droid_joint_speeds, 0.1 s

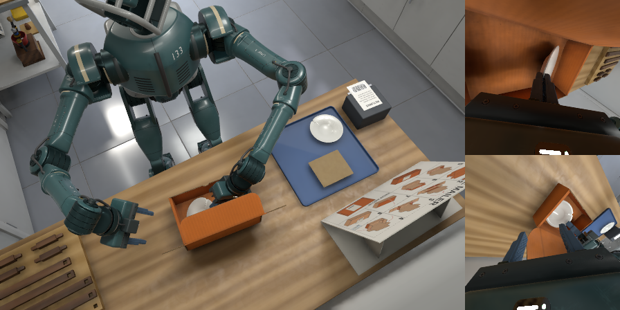R joints 86 31 -54 64 -87 105 -17, 572 -185 197, 0 42 -91, -80 55 26, 65. L joints 98 25 -105 77 -54 56 -140, 544 15 76, 0 -56 -83, 1 -83 56, 3. Torso joints 262. Base. Camera 910 -34 1121, -44 14 -89, 36 93 -3

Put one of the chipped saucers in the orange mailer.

[0.00, 0.01, 0.00, 0.01, 0.00, 0.00, 0.00, 0.41, -0.08, 0.04, -0.04, 0.00, -0.07, -0.01, -0.04, 0.83, 0.000, 0.000, 0.000, 0.00]
